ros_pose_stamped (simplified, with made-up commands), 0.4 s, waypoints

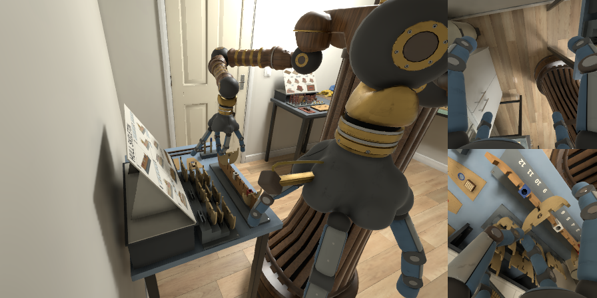R 488 -221 170, 9 0 -100, -1 100 0, 0, tips 0 -9 178, 115 0 177, 0 9 178, -124 0 174. L 581 410 358, 0 0 -100, 60 -80 0, 195, tips 0 110 179, 110 0 179, 0 -110 179, -110 0 179. Base. Camera 812 545 645, -36 -80 -49, -92 39 4
right_pose: {position: {x: 0.4875, y: -0.2209, z: 0.1698}, orientation: {x: -0.005, y: 0.999, z: -0.001, w: 0.047}}
right_gripper: {position: 0.0000}
right_thumb: {thumb_x: 0.0000, thumb_y: -0.0092, thumb_z: 0.1778}
right_index: {index_x: 0.1155, index_y: 0.0000, index_z: 0.1767}
right_middle: {middle_x: 0.0000, middle_y: 0.0094, middle_z: 0.1779}
right_ring: {ring_x: -0.1243, ring_y: 0.0000, ring_z: 0.1740}
left_pose: {position: {x: 0.5810, y: 0.4098, z: 0.3576}, orientation: {x: 0.948, y: 0.318, z: 0.001, w: 0.000}}
left_gripper: {position: 0.1954}
left_thumb: {thumb_x: 0.0000, thumb_y: 0.1097, thumb_z: 0.1788}
left_index: {index_x: 0.1098, index_y: 0.0000, index_z: 0.1788}
left_middle: {middle_x: 0.0000, middle_y: -0.1098, middle_z: 0.1788}
left_ring: {ring_x: -0.1098, ring_y: 0.0000, ring_z: 0.1788}
base: {forward: 0.0000, left: 0.0000, turn_left: 0.000}

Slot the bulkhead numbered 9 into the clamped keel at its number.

right_pose: {position: {x: 0.4862, y: -0.2213, z: 0.1468}, orientation: {x: -0.005, y: 0.999, z: -0.001, w: 0.047}}
right_thumb: {thumb_x: 0.0000, thumb_y: 0.0045, thumb_z: 0.1689}
right_index: {index_x: 0.1151, index_y: 0.0000, index_z: 0.1769}
right_middle: {middle_x: 0.0000, middle_y: -0.0104, middle_z: 0.1643}
right_ring: {ring_x: -0.1293, ring_y: 0.0000, ring_z: 0.1705}
left_pose: {position: {x: 0.5808, y: 0.4098, z: 0.3576}, orientation: {x: 0.948, y: 0.318, z: 0.002, w: 0.000}}
base: {forward: 0.0000, left: 0.0001, turn_left: 0.000}
